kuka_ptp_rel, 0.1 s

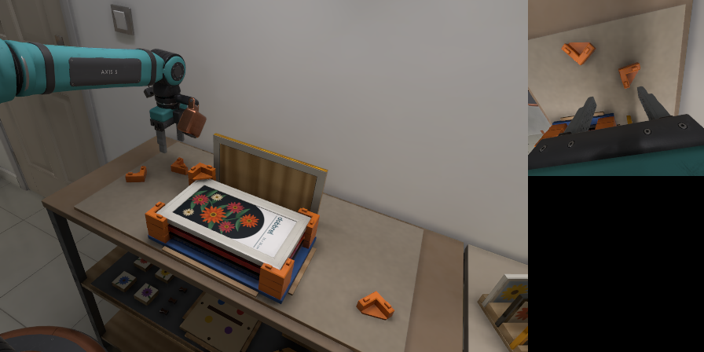R joints 6 3 99 0 78 84, 683 -63 133, 0 0 -100, 100 1 0, 74. Camera -9 -648 645, 76 31 -57, 42 -90 8

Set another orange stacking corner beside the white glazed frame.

PTP_REL {A1 -0.39, A2 1.02, A3 0.26, A4 -0.17, A5 -1.18, A6 -0.96}
